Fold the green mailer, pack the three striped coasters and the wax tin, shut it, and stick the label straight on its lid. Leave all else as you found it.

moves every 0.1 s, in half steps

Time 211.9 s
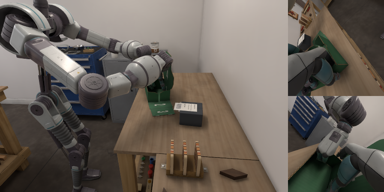C527 R519619535515596522488479597119t522486652i530630654m506630654e441576417 L503632550528590533495467594000t524454652i525429653m509443578e426576648

R502530499
R502532499
R500534500497500500500 L500510500
R502536499i501495502
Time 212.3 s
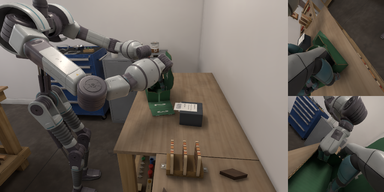C527 R519621535515595526488476596119t522486652i529635651m505632653e439578417 L503632550528590533495467594000t523454652i525429653m509443578e426575648

R502538499i501493503
R502542499i502491503m501497502
R502544499i502489504m501496502
R502542499i502486505m501493503
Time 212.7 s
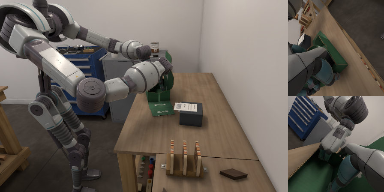C527 R518624535515595528488474596119t522486652i529639650m505638652e438580418 L503632550528590533495467594000t523454652i525429653m509443578e426576648

R503536498i502484506m501490503
R504528492i502481507m501487503
Ri502478508m501487503
Ri502477508m501487502
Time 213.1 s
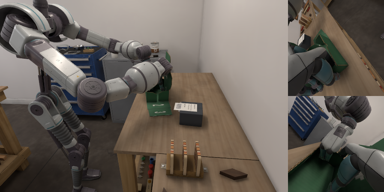C527 R518625536515595527488475596119t522486652i529638650m506633654e438581418 L503632550528590533495467594000t523454652i525429653m509443578e426576647

R504520489i502476508m501489502
R505504491i503476507
R505484491i502475507
R505468491i502477506m500493500
